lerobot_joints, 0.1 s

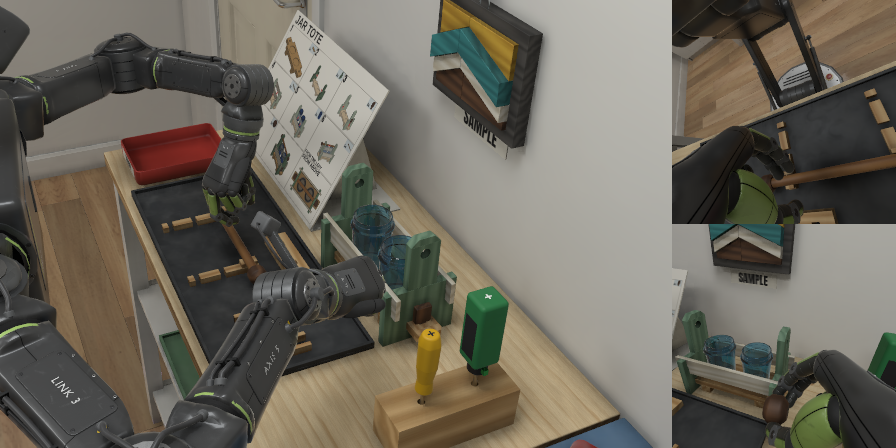R joints 81 68 -83 122 62 -35 69, 489 -151 166, 11 58 -81, 98 9 20, 23, tips 15 27 124, 24 67 126, 6 64 125, -10 42 56, -22 42 51. L joints 82 45 -76 105 104 -97 -95, 419 181 112, 34 9 -94, 84 42 35, 29, tips 15 -25 124, 24 -69 126, 6 -69 125, -10 -40 66, -22 -39 60. Torso joints 378. Base. Camera 167 -993 916, 28 77 -57, 94 -33 2
{"right_j1.pos": 80.7, "right_j2.pos": 68.2, "right_j3.pos": -83.1, "right_j4.pos": 121.6, "right_j5.pos": 62.3, "right_j6.pos": -35.4, "right_j7.pos": 68.9, "right_grip.pos": 24, "right_thumb_x.pos": 15.3, "right_thumb_y.pos": 27.2, "right_thumb_z.pos": 123.9, "right_index_x.pos": 23.9, "right_index_y.pos": 67.0, "right_index_z.pos": 125.7, "right_middle_x.pos": 6.0, "right_middle_y.pos": 64.2, "right_middle_z.pos": 124.7, "right_ring_x.pos": -10.0, "right_ring_y.pos": 42.2, "right_ring_z.pos": 56.1, "right_little_x.pos": -21.9, "right_little_y.pos": 41.6, "right_little_z.pos": 50.7, "left_j1.pos": 81.8, "left_j2.pos": 45.2, "left_j3.pos": -76.1, "left_j4.pos": 104.5, "left_j5.pos": 103.5, "left_j6.pos": -96.8, "left_j7.pos": -94.9, "left_grip.pos": 31, "left_thumb_x.pos": 15.3, "left_thumb_y.pos": -24.8, "left_thumb_z.pos": 124.4, "left_index_x.pos": 23.6, "left_index_y.pos": -69.1, "left_index_z.pos": 125.6, "left_middle_x.pos": 6.3, "left_middle_y.pos": -69.3, "left_middle_z.pos": 125.4, "left_ring_x.pos": -9.9, "left_ring_y.pos": -40.4, "left_ring_z.pos": 66.0, "left_little_x.pos": -21.6, "left_little_y.pos": -38.8, "left_little_z.pos": 59.7, "t1.pos": 377.5, "forward.pos": 0.0, "left.pos": 0.0, "turn_left.pos": 0.0}

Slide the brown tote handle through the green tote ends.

{"right_j1.pos": 80.2, "right_j2.pos": 68.2, "right_j3.pos": -83.3, "right_j4.pos": 121.6, "right_j5.pos": 61.6, "right_j6.pos": -35.1, "right_j7.pos": 69.1, "right_grip.pos": 8, "right_thumb_x.pos": 16.3, "right_thumb_y.pos": 38.7, "right_thumb_z.pos": 121.0, "right_index_x.pos": 22.7, "right_index_y.pos": 58.4, "right_index_z.pos": 123.0, "right_middle_x.pos": 6.0, "right_middle_y.pos": 59.8, "right_middle_z.pos": 122.6, "right_ring_x.pos": -10.5, "right_ring_y.pos": 41.7, "right_ring_z.pos": 56.8, "right_little_x.pos": -21.6, "right_little_y.pos": 41.6, "right_little_z.pos": 50.6, "left_j1.pos": 81.3, "left_j2.pos": 44.2, "left_j3.pos": -77.6, "left_j4.pos": 104.2, "left_j5.pos": 102.4, "left_j6.pos": -99.5, "left_j7.pos": -103.4, "left_grip.pos": 31, "left_thumb_x.pos": 15.4, "left_thumb_y.pos": -24.6, "left_thumb_z.pos": 124.4, "left_index_x.pos": 23.6, "left_index_y.pos": -69.3, "left_index_z.pos": 125.6, "left_middle_x.pos": 6.3, "left_middle_y.pos": -69.1, "left_middle_z.pos": 125.6, "left_ring_x.pos": -9.9, "left_ring_y.pos": -40.4, "left_ring_z.pos": 66.1, "left_little_x.pos": -21.4, "left_little_y.pos": -38.8, "left_little_z.pos": 59.7, "t1.pos": 380.8, "forward.pos": 0.0, "left.pos": 0.0, "turn_left.pos": 0.0}
